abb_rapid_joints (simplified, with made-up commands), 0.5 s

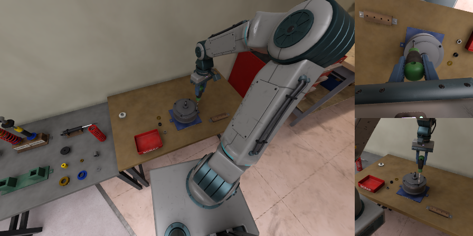R joints 57 28 56 113 -29 56 -12, 486 -97 273, -3 -1 -100, -43 90 0, 31. Torso joints 596. Base. Head -12 55. Camera -7 135 796, 55 -12 -82, -22 -98 0
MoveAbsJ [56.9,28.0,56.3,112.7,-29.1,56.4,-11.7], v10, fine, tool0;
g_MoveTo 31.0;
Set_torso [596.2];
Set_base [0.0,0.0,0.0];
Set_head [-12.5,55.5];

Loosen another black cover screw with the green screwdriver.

MoveAbsJ [66.9,36.6,72.1,114.7,-42.8,60.0,-67.9], v150, fine, tool0;
g_MoveTo 21.4;
Set_head [-12.4,55.5];
